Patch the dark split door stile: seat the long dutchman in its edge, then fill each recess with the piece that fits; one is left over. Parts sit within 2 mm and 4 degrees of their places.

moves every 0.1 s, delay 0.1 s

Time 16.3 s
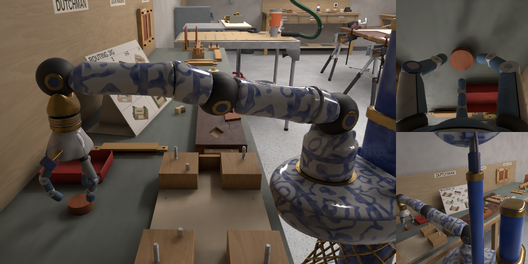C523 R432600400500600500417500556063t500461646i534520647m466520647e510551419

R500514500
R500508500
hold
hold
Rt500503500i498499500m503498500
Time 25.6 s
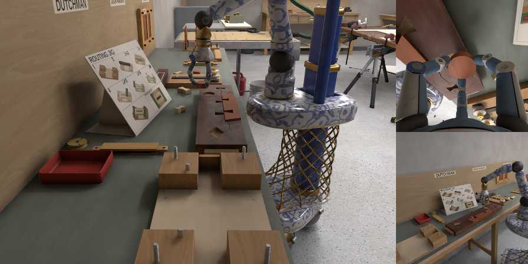C523 R507589587498600499451500587048t500468646i529516646m473515646e579492607

R511510502
R503504501500501500500
hold
R500500500
hold
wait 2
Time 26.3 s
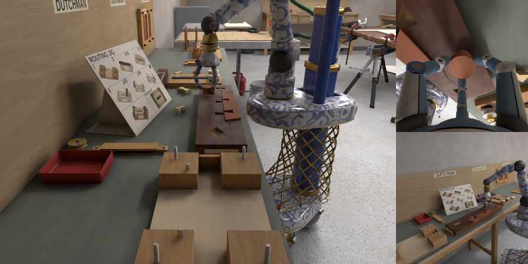C523 R510592587499600500453500588048t500468646i529516646m473515646e580492608

R500501500
R500503500i488494496
R500504500500501499500
R500503501
R500503501
R501504500
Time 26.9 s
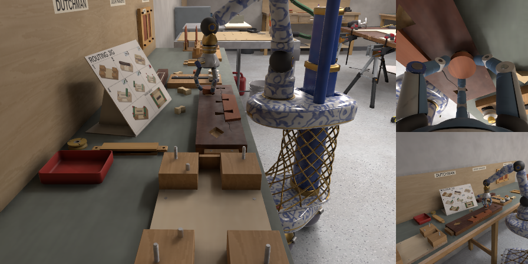C523 R510594588499600500454500589048t500468646i528516646m473515646e580492607

R500504500
R500503500
R500503500
R500503500
R500503500
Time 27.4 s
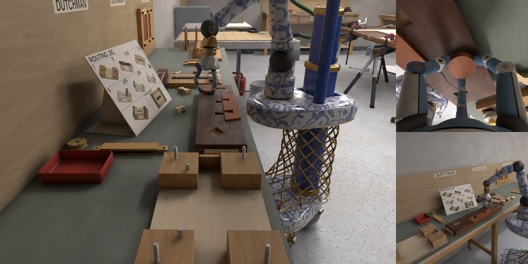C523 R510596587499600500454500589048t500468646i528516646m473515646e579493606

R500502500t500506498i492495497m508495497
R500501500t500502499i497498499m503498499
Rt500499500i501500500m499500500
Rt500499500i501501500m499501500
R500500500t500498500i502501500m499501500
Rt500498500i502501500m498501500
